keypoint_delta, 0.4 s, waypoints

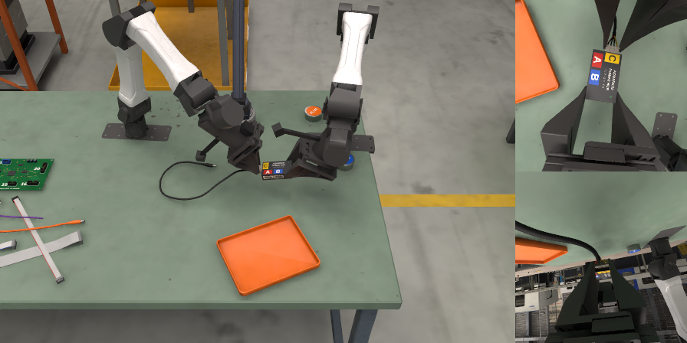R -11 904 915, 75 66 -5, 8 -2 100, 23. L 72 890 899, -42 90 8, 11 -3 99, 44. Camera 988, 0 71 71, 100 1 0

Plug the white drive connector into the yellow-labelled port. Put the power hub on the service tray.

R501500499503497483505497519 L500500501497500496498500505
